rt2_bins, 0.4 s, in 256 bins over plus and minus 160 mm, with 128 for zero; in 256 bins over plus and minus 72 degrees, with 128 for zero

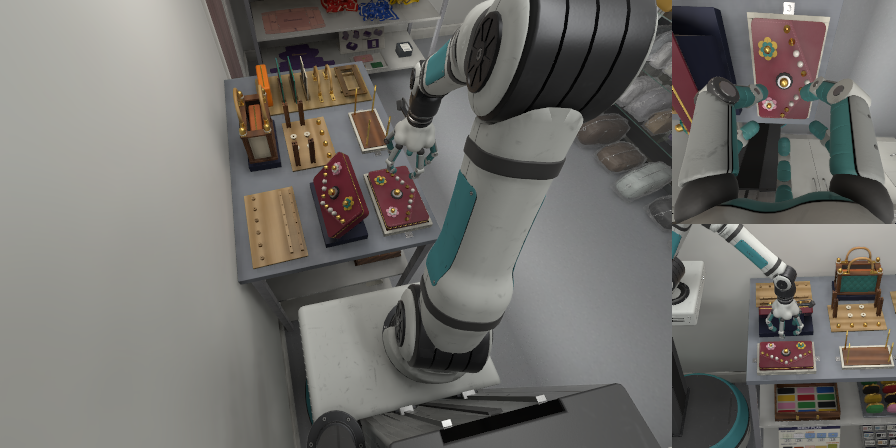R 517 -135 192, 0 0 -100, -77 -64 0, 70, tips 0 -43 147, 41 -13 146, 25 35 147, -25 35 146, -40 -13 146. Base. Head -12 60. Camera 7 172 825, 49 -10 -87, -21 -98 0

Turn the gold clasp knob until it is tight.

0 128 128 129 128 128 128 142 128 128 128 128 128 128 128 128 128 128 128 128 128 128 128 128 128 128 128 128
